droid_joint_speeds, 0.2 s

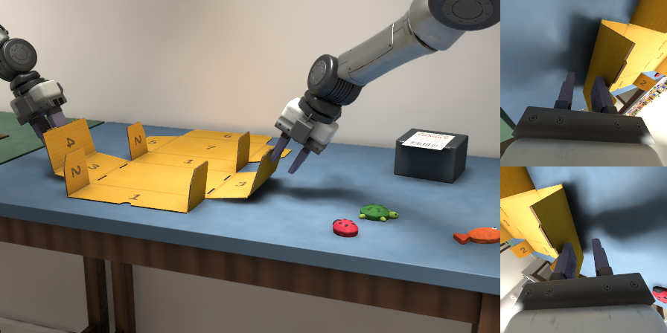R joints 45 54 -89 100 81 -40 38, 391 -221 68, -1 49 -87, 0 -87 -49, 29. L joints 64 57 -116 98 100 -27 25, 388 278 68, 1 -49 -87, 1 -87 49, 29. Torso joints 508. Base. Camera -712 -551 413, 90 33 -30, 34 -94 0

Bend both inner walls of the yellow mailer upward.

[0.12, -0.26, -0.06, 0.23, -0.73, -0.29, 0.91, 0.68, 0.31, -0.31, -0.29, 0.28, -1.06, -0.05, 1.40, 0.68, 0.000, 0.000, 0.000, 0.00]
